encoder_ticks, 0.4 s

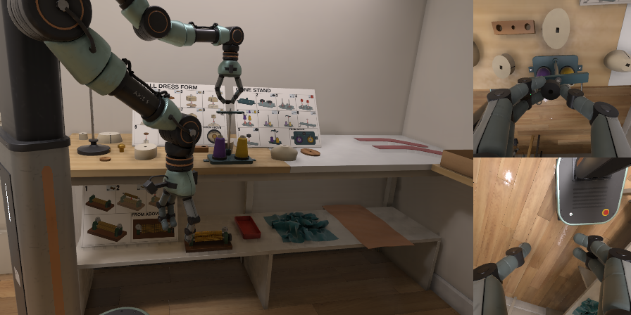R joints -43 2 97 2 -54 -90, 114 -247 766, 0 0 -100, 0 100 0, 59, tips 0 -39 145, 12 38 146, -12 38 146. L joints 41 -8 52 -6 -94 150, 615 160 997, -1 -1 -100, 82 -57 0, 18, tips 0 18 145, 12 -17 146, -12 -18 146. Torso joints 914. Base. Camera -308 -862 1151, 67 69 -27, 73 -68 6
1558,2067,3157,2065,1428,1027,59,0,-39,145,12,38,146,-12,38,146,2512,1956,2644,1984,979,3757,18,0,18,145,12,-17,146,-12,-18,146,914,0,0,2048

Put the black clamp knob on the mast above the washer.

1558,2067,3157,2066,1429,1026,60,0,-39,145,12,38,146,-12,38,146,2542,1937,2597,1973,995,3825,3,0,6,140,12,-9,143,-12,-8,143,914,0,0,2048
